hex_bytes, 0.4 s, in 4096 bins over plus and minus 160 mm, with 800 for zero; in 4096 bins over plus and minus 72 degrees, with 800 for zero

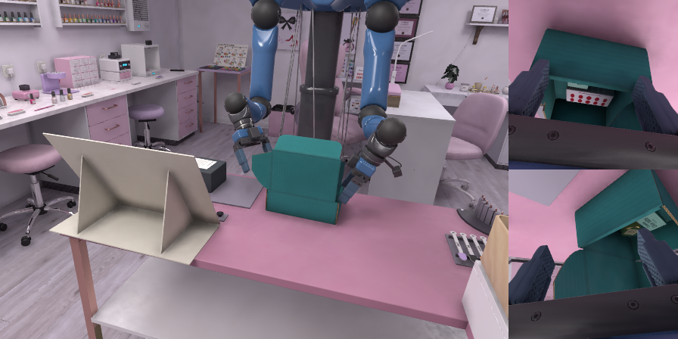R 32 427 1058, 38 77 -51, 81 -1 58, 94. L 293 464 962, -41 90 14, -32 1 -95, 94. Base. Camera 546, 1 39 92, 100 -4 0

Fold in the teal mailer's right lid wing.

73A61F8276D96F86BB000800800800800800800000800800800
